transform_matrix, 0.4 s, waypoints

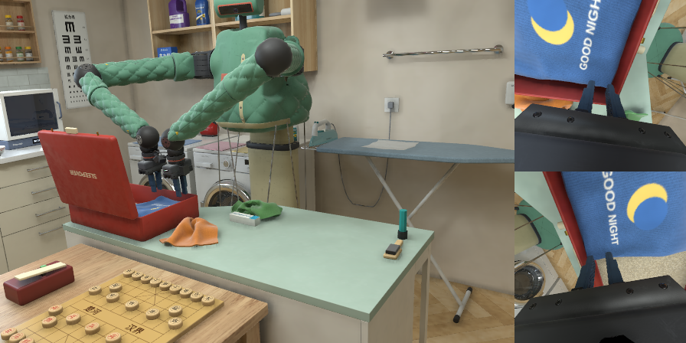R 613 -69 908, -8 0 -100, 100 0 -8, 20. L 613 70 907, -9 0 -100, -100 0 9, 21. Base. Camera 1759 1267 1375, -78 -57 -24, -58 81 -5
right matrix: -0.001 0.997 -0.076 0.613 1.000 0.002 0.003 -0.069 0.003 -0.076 -0.997 0.908; gripper: 0.020
left matrix: 0.001 -0.996 -0.085 0.613 -1.000 -0.001 0.001 0.070 -0.001 0.085 -0.996 0.907; gripper: 0.021
base: 0.000 0.000 0.000

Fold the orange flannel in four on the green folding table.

right matrix: 0.035 0.999 -0.007 0.642 0.999 -0.035 -0.001 -0.028 -0.001 -0.007 -1.000 0.966
left matrix: 0.118 -0.993 -0.012 0.634 -0.993 -0.118 -0.001 0.107 -0.001 0.012 -1.000 0.964
